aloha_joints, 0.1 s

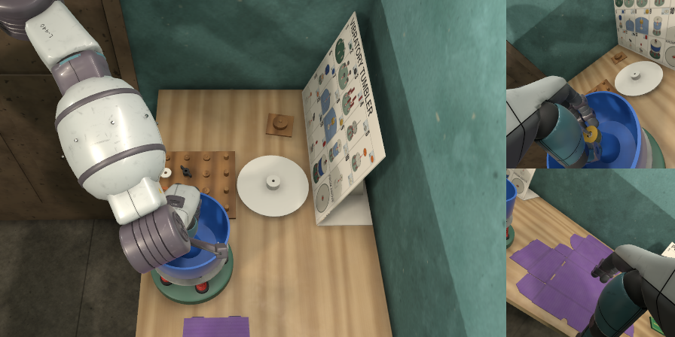R joints 54 42 -37 137 30 -104 55, 564 -149 207, 0 -1 -100, 100 0 0, 119, tips 21 -14 152, 30 130 154, 6 130 154. L joints 120 34 -116 103 75 -103 151, 695 211 176, -1 4 -100, -11 -99 -4, 22, tips 22 -35 153, 33 -78 154, 9 -78 153. Torso joints 495. Base. Camera 756 -258 1098, 7 55 -83, 100 -8 3
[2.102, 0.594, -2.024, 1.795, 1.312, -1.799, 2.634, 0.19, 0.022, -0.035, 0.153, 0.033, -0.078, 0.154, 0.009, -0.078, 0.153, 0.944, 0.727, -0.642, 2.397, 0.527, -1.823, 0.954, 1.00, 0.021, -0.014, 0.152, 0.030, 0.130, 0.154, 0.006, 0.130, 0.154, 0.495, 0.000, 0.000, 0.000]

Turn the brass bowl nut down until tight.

[2.158, 0.667, -2.091, 1.938, 1.105, -1.636, 2.351, 0.07, 0.023, -0.052, 0.149, 0.033, -0.071, 0.152, 0.008, -0.071, 0.151, 0.946, 0.725, -0.644, 2.398, 0.525, -1.826, 0.955, 1.00, 0.021, -0.014, 0.152, 0.030, 0.130, 0.154, 0.006, 0.130, 0.155, 0.495, 0.000, 0.000, 0.000]
